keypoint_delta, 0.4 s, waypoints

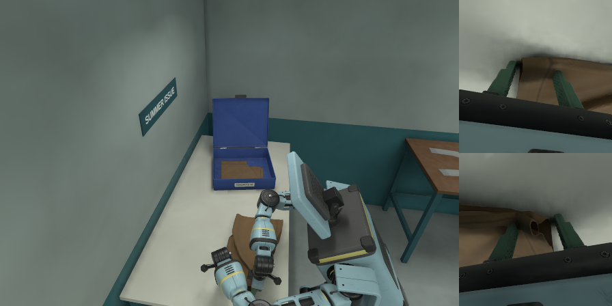R 120 1273 813, -14 98 16, -16 14 -98, 60. L -12 1274 837, 9 99 12, 17 -13 98, 60. Base. Camera 1292, 0 55 84, 100 -1 0

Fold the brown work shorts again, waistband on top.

R499503500500502494501500508 L501504500498500496500499509 B500500500
